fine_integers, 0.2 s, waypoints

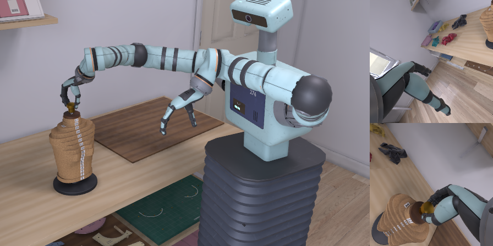R 602 -312 1080, 1 1 -100, 47 -88 -1, 25, tips 12 21 104, 18 59 105, 4 58 105. L 431 119 1155, 0 0 -100, -100 0 0, 81, tips 13 10 103, 18 -89 104, 3 -90 105. Base. Camera 984 1028 1668, -48 -77 -42, -86 51 6
60162,-31225,107990,-30380,-7566,-245,2502,1189,2124,10402,1757,5932,10498,360,5841,10470,43123,11940,115539,-22207,22206,-2,8060,1277,1034,10331,1779,-8907,10425,344,-8957,10524,0,0,0

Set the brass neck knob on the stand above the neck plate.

60198,-31277,107953,-31040,-4914,-143,1027,1451,3883,9881,1726,4633,10203,380,5367,10341,43135,11959,115542,-22206,22213,8,8060,1277,1034,10331,1779,-8907,10424,344,-8957,10523,5,3,3
